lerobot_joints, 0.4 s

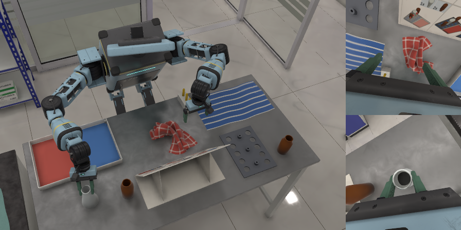R joints 130 52 -95 68 78 -69 35, 704 -466 958, 48 -14 -86, -28 -96 -1, 41. L joints 147 25 -100 78 113 -96 52, 566 146 1052, 0 0 -100, 0 -100 0, 110. Torso joints 349. Base. Camera 1432 -422 2361, -55 28 -79, 41 91 4
{"right_j1.pos": 130.0, "right_j2.pos": 51.9, "right_j3.pos": -94.5, "right_j4.pos": 68.3, "right_j5.pos": 77.6, "right_j6.pos": -68.9, "right_j7.pos": 35.3, "right_grip.pos": 37, "left_j1.pos": 147.3, "left_j2.pos": 25.5, "left_j3.pos": -99.9, "left_j4.pos": 78.3, "left_j5.pos": 112.7, "left_j6.pos": -96.5, "left_j7.pos": 52.1, "left_grip.pos": 100, "t1.pos": 348.6, "forward.pos": 0.0, "left.pos": 0.0, "turn_left.pos": 0.0}

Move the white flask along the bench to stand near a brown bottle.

{"right_j1.pos": 130.0, "right_j2.pos": 52.0, "right_j3.pos": -94.6, "right_j4.pos": 68.8, "right_j5.pos": 77.3, "right_j6.pos": -68.9, "right_j7.pos": 35.7, "right_grip.pos": 59, "left_j1.pos": 145.6, "left_j2.pos": 28.8, "left_j3.pos": -99.6, "left_j4.pos": 84.9, "left_j5.pos": 107.5, "left_j6.pos": -89.9, "left_j7.pos": 50.5, "left_grip.pos": 64, "t1.pos": 348.6, "forward.pos": 0.0, "left.pos": 0.2, "turn_left.pos": 0.0}
